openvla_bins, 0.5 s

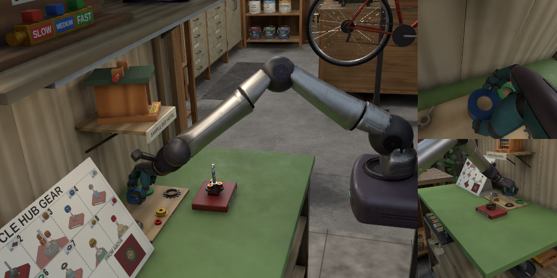R -221 167 1428, -35 88 30, -44 -44 78, 53, tips 15 12 124, 24 80 125, 6 80 125, -10 41 57, -22 41 51. Base. Camera 770, -7 -91 -40

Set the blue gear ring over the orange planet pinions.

192 109 136 135 134 134 101 128 128 128 128 128 128 128 128 128 128 129 127 128 129 128 128 128 128
